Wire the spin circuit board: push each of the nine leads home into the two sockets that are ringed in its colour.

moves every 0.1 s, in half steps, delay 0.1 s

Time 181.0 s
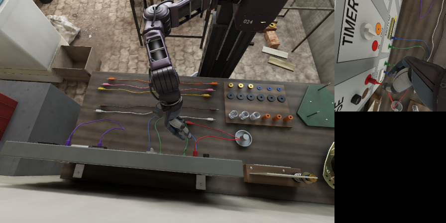C569 R511626274566541437450586504010t513523604i513556605m505536562r492534555l482533549e490597368

R501498501
hold
hold
R503490503e499492501
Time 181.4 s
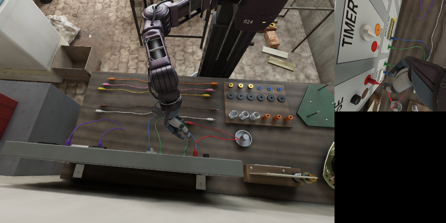C569 R511626274566541437450586504010t513523604i513556605m505536562r492534556l482533550e490597368

R504476502e500476500
R504460502i500499500e500462500
R503448503e500454500
R501444501e500452500
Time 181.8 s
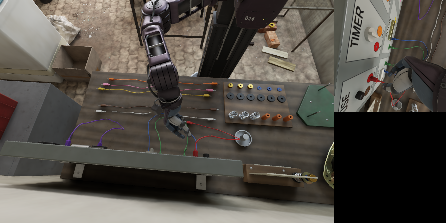C569 R511619274566541437450586504010t513523604i513556605m505536562r492534556l482533550e490590368

R501450501e500454500
R503450500e500454500
R503452503e499454501
R503452503e499456501
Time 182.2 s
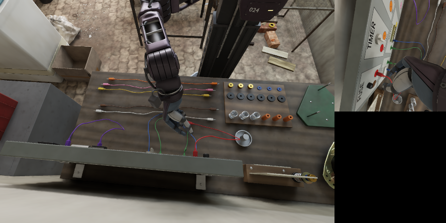C569 R511608274566541437450586504010t513523604i513555605m505536562r492534556l482533550e490580368

R503456503e499456501
R503468503e499460501
R501484501e499480501
Re500494500
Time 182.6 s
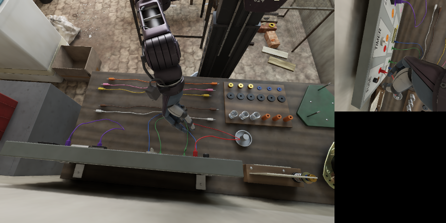C569 R511601274566541437450586504010t513523604i513555605m505536562r492534556l482533550e490572368

hold
R504496502
hold
hold
